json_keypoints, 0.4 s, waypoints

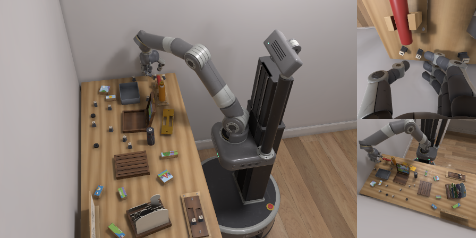R 407 -525 76, -21 -26 -94, 97 -15 -18, 34, tips 0 -30 176, 30 27 178, 0 27 178, -30 27 178. Base. Camera 613 1255 1433, -14 -69 -71, -98 19 1
{"arm": {"points": [432.2, -493.2, 188.6, 380.3, -520.7, 80.5, 432.8, -528.6, 70.8], "thumb": [0.0, -29.8, 175.7], "index": [30.3, 27.1, 177.9], "middle": [0.0, 27.4, 177.9], "ring": [-30.3, 27.2, 177.7]}, "base": [0.0, 0.0, 0.000]}

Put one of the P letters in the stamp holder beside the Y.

{"arm": {"points": [432.3, -492.2, 179.8, 380.4, -520.1, 71.8, 433.5, -528.0, 62.1], "thumb": [0.0, -30.2, 175.5], "index": [30.3, 27.4, 178.0], "middle": [0.0, 27.7, 178.0], "ring": [-30.3, 27.5, 177.8]}}
